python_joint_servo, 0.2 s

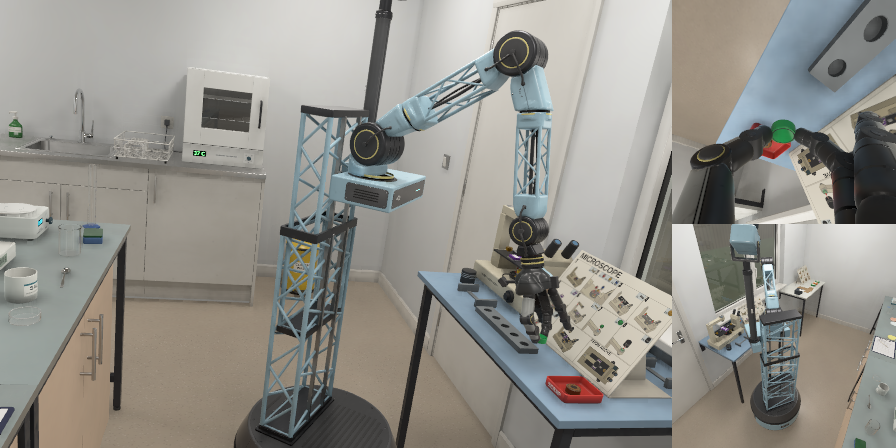R joints 11 48 -3 122 6 -9 -87, 659 -155 102, 32 -12 -94, 36 93 0, 28, tips 0 -27 176, 30 104 173, 0 23 178, -30 104 172. Torso joints 714. Base. Camera 669 -1648 683, -38 89 -25, 90 43 13
arm.servo_j([0.189, 0.835, -0.050, 2.124, 0.100, -0.159, -1.519])
arm.gripper.move(0.028)
arm.move_thumb(0.000, -0.027, 0.176)
arm.move_index(0.030, 0.104, 0.173)
arm.move_middle(0.000, 0.023, 0.178)
arm.move_ring(-0.030, 0.104, 0.172)
torso.move(0.714)
base.move(0.000, 0.000, 0.000)

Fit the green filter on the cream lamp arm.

arm.servo_j([0.139, 0.746, -0.040, 2.204, 0.074, -0.147, -1.531])
arm.gripper.move(0.013)
arm.move_thumb(0.000, -0.008, 0.169)
arm.move_index(0.030, 0.107, 0.170)
arm.move_middle(0.000, -0.006, 0.165)
arm.move_ring(-0.030, 0.101, 0.173)
